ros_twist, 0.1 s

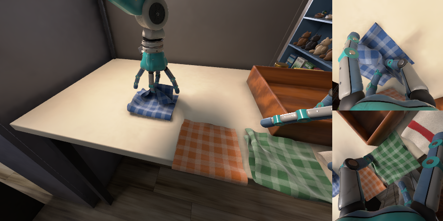R 356 -202 109, 34 0 -94, -94 0 -34, 79, tips 0 -47 123, 96 0 108, 0 46 123, -96 0 109. L 540 155 41, -1 -1 -100, 100 2 -1, 0, tips 0 1 120, 76 0 122, 0 -12 121, -76 0 122. Base. Head 14 40. Camera 159 21 280, 74 19 -65, 25 -97 0

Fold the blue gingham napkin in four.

right_twist: {linear: {x: 0.000, y: 0.000, z: 0.000}, angular: {x: 0.00, y: 0.00, z: 0.00}}
right_gripper: {position: 0.080}
right_thumb: {thumb_x: 0.000, thumb_y: 0.000, thumb_z: 0.000}
right_index: {index_x: 0.000, index_y: 0.000, index_z: 0.000}
right_middle: {middle_x: 0.000, middle_y: 0.000, middle_z: 0.000}
right_ring: {ring_x: 0.000, ring_y: 0.000, ring_z: 0.000}
left_twist: {linear: {x: 0.021, y: 0.000, z: -0.035}, angular: {x: 0.00, y: 0.00, z: 0.00}}
left_gripper: {position: 0.000}
left_thumb: {thumb_x: 0.000, thumb_y: 0.000, thumb_z: 0.000}
left_index: {index_x: 0.000, index_y: 0.000, index_z: 0.000}
left_middle: {middle_x: 0.000, middle_y: 0.000, middle_z: 0.000}
left_ring: {ring_x: 0.000, ring_y: 0.000, ring_z: 0.000}
cmd_vel: {linear: {x: 0.000, y: 0.000}, angular: {z: 0.00}}
head: {pan: 0.00, tilt: 0.00}
